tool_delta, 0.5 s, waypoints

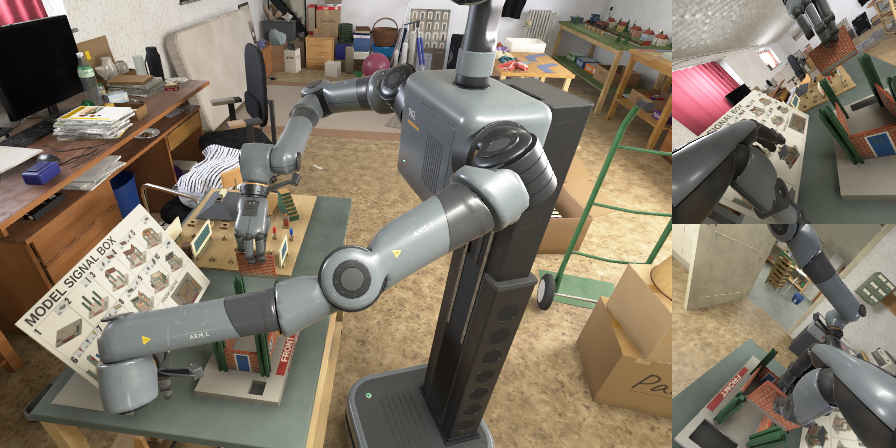R -170 584 716, -1 100 -3, -9 -3 -100, 1, tips 17 38 123, 24 55 125, 6 55 124, -13 42 57. L -332 674 492, -10 96 25, 34 27 -90, 96, tips 17 13 122, 29 -106 123, 6 -107 125, -18 -107 121. Base. Camera 829, 1 57 82, 100 -1 0

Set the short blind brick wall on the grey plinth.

R500500510499498501499t501507498i500496499m500497498r500499500 B500500500
